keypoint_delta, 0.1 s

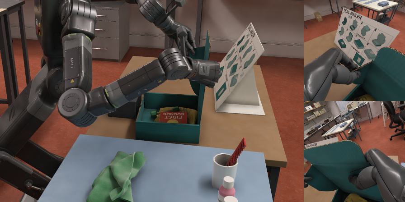R 189 461 1210, 8 49 87, 100 0 -9, 5, tips 15 34 123, 20 53 125, 4 54 124, -12 53 121, -28 53 109. L 163 455 1397, 47 82 -33, -51 -5 -86, 0, tips 18 -41 125, 22 -53 126, 4 -53 125, -12 -46 120, -27 -49 109. Base. Camera 1468, 1 43 90, 100 -3 0

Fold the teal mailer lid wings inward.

R499500507506500500496500501t502521492i499487495m501497498r500497499l501499500 L499500498500501498500501498t508476489i498513495m500507497r500500500l500499500 B500500500
